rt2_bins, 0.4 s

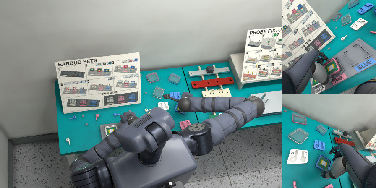R 395 -393 43, 0 0 -100, 71 -70 0, 44, tips 15 7 125, 15 87 126, 6 44 75, -10 40 66, -21 39 59. L 380 -86 43, -8 7 -99, -98 20 9, 31, tips 15 -15 124, 15 -78 125, 6 -44 63, -10 -42 56, -22 -42 51. Base. Camera -299 273 1659, 44 -26 -86, -39 -92 7

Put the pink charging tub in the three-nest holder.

0 128 128 128 128 128 128 140 128 128 128 128 128 128 128 128 128 128 128 128 128 128 128 128 126 120 126 131 126 213 128 128 128 128 128 128 128 128 128 128 128 128 128 128 128 128 128 128
